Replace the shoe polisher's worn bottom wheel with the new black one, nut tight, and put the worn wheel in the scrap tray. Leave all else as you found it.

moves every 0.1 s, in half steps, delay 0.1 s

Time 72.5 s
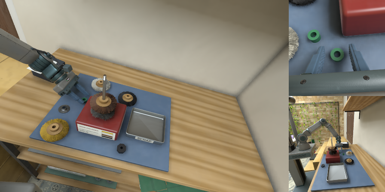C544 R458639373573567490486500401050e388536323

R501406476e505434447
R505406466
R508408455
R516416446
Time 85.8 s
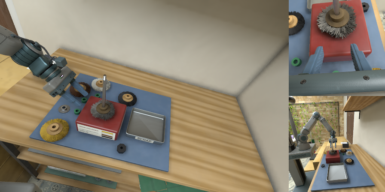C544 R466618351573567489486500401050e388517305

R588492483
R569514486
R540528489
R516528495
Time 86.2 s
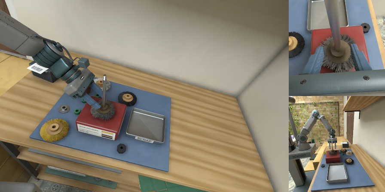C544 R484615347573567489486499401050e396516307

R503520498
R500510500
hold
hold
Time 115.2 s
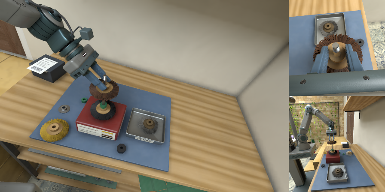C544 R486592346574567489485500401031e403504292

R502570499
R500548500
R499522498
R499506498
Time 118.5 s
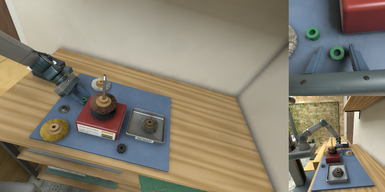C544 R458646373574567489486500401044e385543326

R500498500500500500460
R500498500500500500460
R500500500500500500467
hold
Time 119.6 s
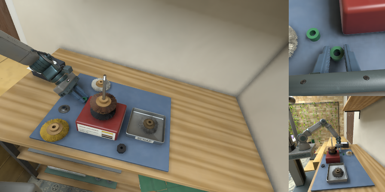C544 R458644373574567489486500401025e385542326

R507416496
R514402489
R520398483
R522400479
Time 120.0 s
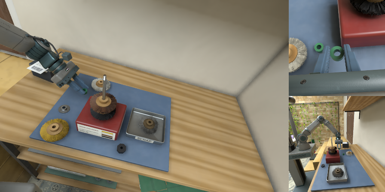C544 R461623371573567490486500401025e388528316

R524400478
R526400477
R526402474
R527402471e525448442
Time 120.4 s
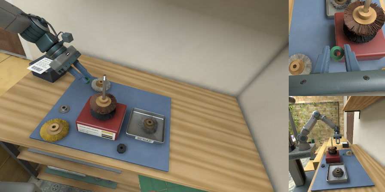C544 R465604367573567490486500401025e392517307

R527402471e524452440
R529404470
R532406468
R540412461
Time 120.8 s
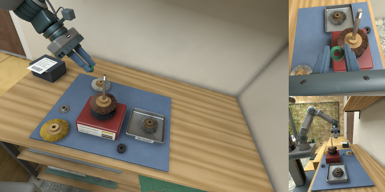C544 R471584360573567489486500401025e399507294

R544426456
R549460453
R551492457
R544514465
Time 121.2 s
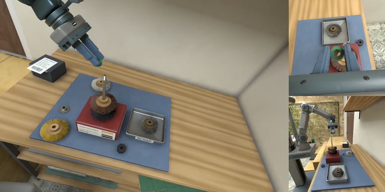C544 R482572350573567489485500401025e408499281

R530522477
R513516487
hold
R500500500
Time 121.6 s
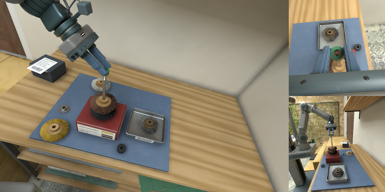C544 R486575346574567489485500401025e410498280

hold
R500504500
R500516500
R500530500
R501536502
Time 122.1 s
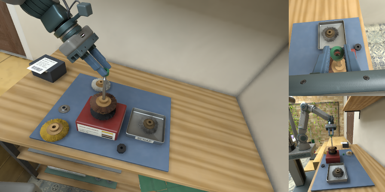C544 R486577346574567489485500401025e409499282

R500532500
R500520500
hold
R500500500
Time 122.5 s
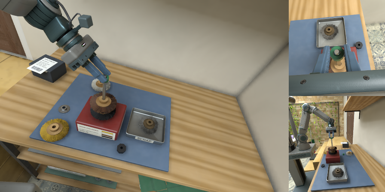C544 R486582346574567489485500401025e408500285

hold
R500504500
R500528500
R500556500e477520535
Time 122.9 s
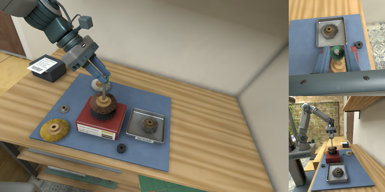C544 R486583346574567489485500401025e408500285

R500580500e470530554
R498590501e471536560
R500578500e479532553
R499556498e485524537
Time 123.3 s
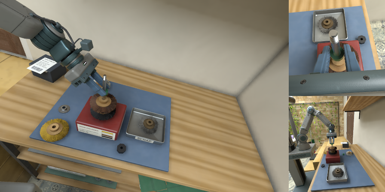C544 R486602347574567489485500401025e401508298

R499528498e493512519
hold
hold
R500500500501500502519
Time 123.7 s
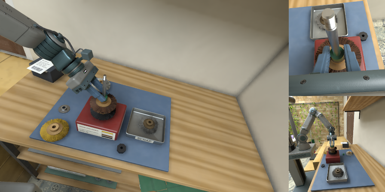C544 R486605347574567489486500401025e400510300

hold
hold
hold
R500498500
R500486500
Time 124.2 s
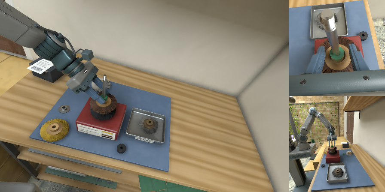C544 R486605346573567490485500401044e401509300

R497474502499500498506
R478478502
R454490505
R431498517
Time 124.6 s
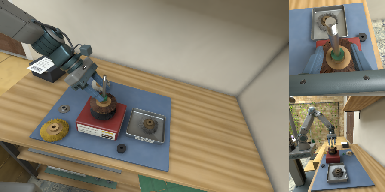C544 R484602347574567489485500401050e401508297

R420506531
R429520553
R448532572
R476540586
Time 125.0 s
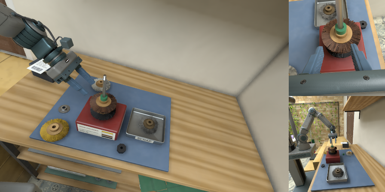C544 R468604356574567489486500401050e394512301

R498542591e493562575
R518542593e505564577
R528540591e518564574
R537538590e527564570
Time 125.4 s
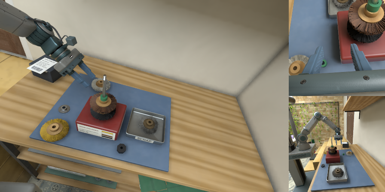C544 R468613375574566489485500401050e395526317

R539540589e533568569
R534544589e536572565
R528548586e535578561
R508560573e524578551
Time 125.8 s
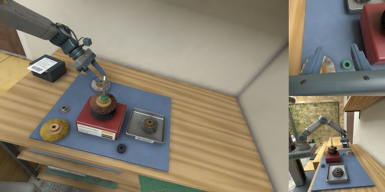C544 R475620391574567489485500401050e400537328

R489570558e511576540
R477566538e499564529
R476556522e494548518
R484542508e495530510
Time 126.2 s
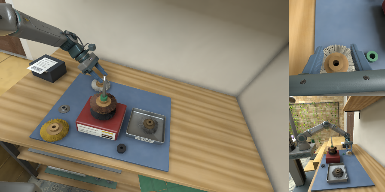C544 R474634404574567489485500401050e404553338

R494530501e497518507
R502514499e499508503
R502504499e500502500
hold
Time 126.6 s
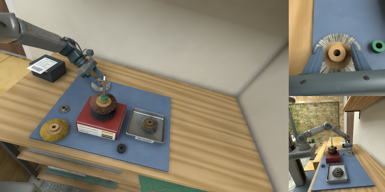C544 R472641405574567489486500401050e403558339

hold
R501498502500500500460
R501500502500500500460
R500500500500500500460
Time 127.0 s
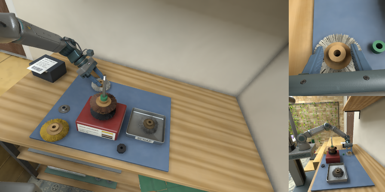C544 R472641405574567489486500401050e403558339

hold
hold
R500500500500500500460
R500500500500500500490
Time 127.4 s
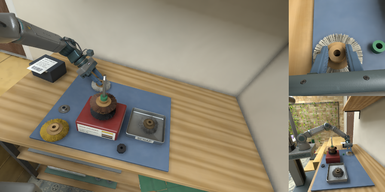C544 R472641405574567489486500401031e403558339

R500500500501500502490
R500500500501500502490
R500500500500500500500
hold
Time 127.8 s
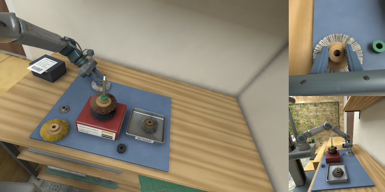C544 R472641405573567490486500401031e403558339

hold
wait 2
R500486500
R501468497
R499440491
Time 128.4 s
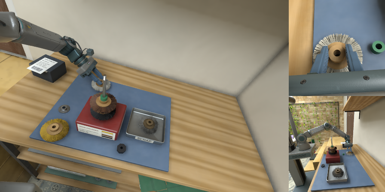C544 R472639405574567489486500401031e403557339

R500418481
R498404471
R497400462
R499400456
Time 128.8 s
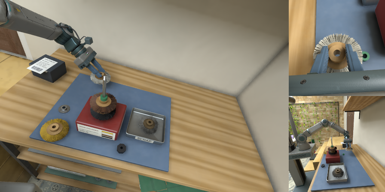C544 R471619399574567490486500401031e402541331

R502402454e489428448
R504404453
R504406450
R507408446
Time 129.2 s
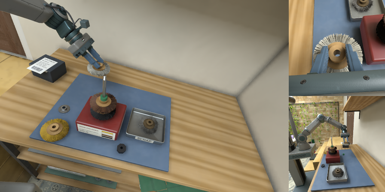C544 R472601390574567490486500401031e400529322

R507408444
R509410443
R514412439
R521418435
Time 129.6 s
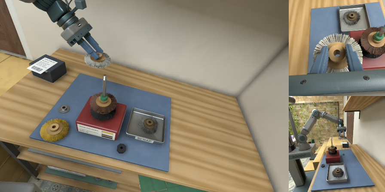C544 R473582378574567490486500401031e402515308

R523424431
R531436424
R539454419
R544486419
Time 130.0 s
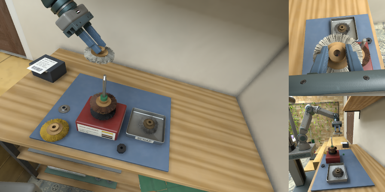C544 R479567363574567490486500401031e407504292

R540514424
R526526439
R511524458
R503514479
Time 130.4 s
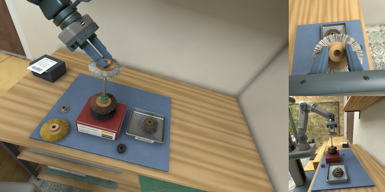C544 R486569348574567489485500401031e413498279

hold
hold
R500514500e491502508
R500530500e486506516
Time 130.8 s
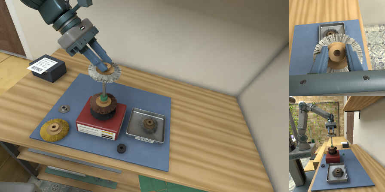C544 R486571346574567489485500401031e413497277

R500536500500498500500e487508517
R500532500e492506517
R500518500
R500508500
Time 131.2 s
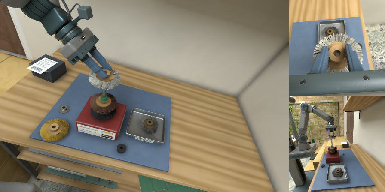C544 R486578346574567490486500401031e411498281

hold
hold
R500522500
R500548500
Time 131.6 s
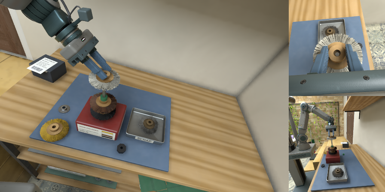C544 R486578346574567490486500401031e411499281

R500570500
R500578500
R499566498
R498546501
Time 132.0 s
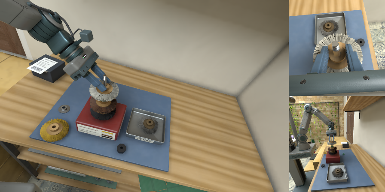C544 R486593346574567489486500401031e408502289

R499522498
hold
R500500500
hold
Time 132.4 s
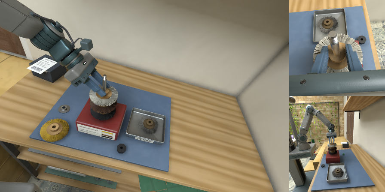C544 R486597346574567490486500401031e406504293

hold
hold
R500500500500500500519
hold
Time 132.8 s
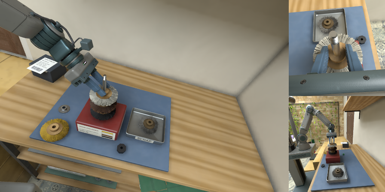C544 R486597347574567490486500401032e406504293

hold
hold
R502494499
R500482500
R489472505500500500494
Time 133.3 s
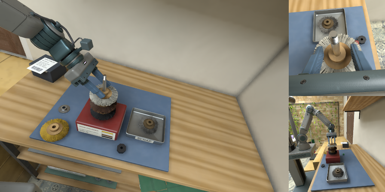C544 R486597347574567490486500401050e406504293

R469472510
R446480519
R428488533
R428506547
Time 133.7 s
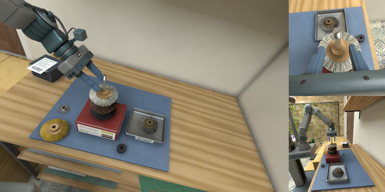C544 R478591350574567490486500401044e405503290

R445528563e460536553
R473550573
R496562578
R513570574
